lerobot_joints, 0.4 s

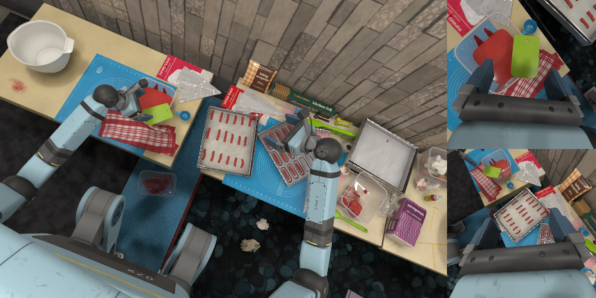R joints 30 36 -18 98 -99 75 -46, 644 -279 362, 31 74 -60, 93 -36 4, 94. L joints 14 18 -17 98 39 -73 150, 606 204 173, 41 -45 -79, -76 -65 -2, 94. Torso joints 7. Camera 244 -109 1164, 31 -3 -95, 36 -92 15
{"right_j1.pos": 30.1, "right_j2.pos": 36.0, "right_j3.pos": -18.1, "right_j4.pos": 97.7, "right_j5.pos": -98.8, "right_j6.pos": 74.8, "right_j7.pos": -46.2, "right_grip.pos": 100, "left_j1.pos": 14.0, "left_j2.pos": 17.5, "left_j3.pos": -17.2, "left_j4.pos": 98.4, "left_j5.pos": 38.7, "left_j6.pos": -72.8, "left_j7.pos": 149.7, "left_grip.pos": 100, "t1.pos": 6.6}

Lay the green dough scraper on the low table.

{"right_j1.pos": 30.1, "right_j2.pos": 36.0, "right_j3.pos": -18.1, "right_j4.pos": 97.7, "right_j5.pos": -98.7, "right_j6.pos": 74.8, "right_j7.pos": -46.2, "right_grip.pos": 100, "left_j1.pos": 17.2, "left_j2.pos": 13.5, "left_j3.pos": -18.9, "left_j4.pos": 93.0, "left_j5.pos": 33.6, "left_j6.pos": -73.3, "left_j7.pos": 153.9, "left_grip.pos": 100, "t1.pos": 6.6}
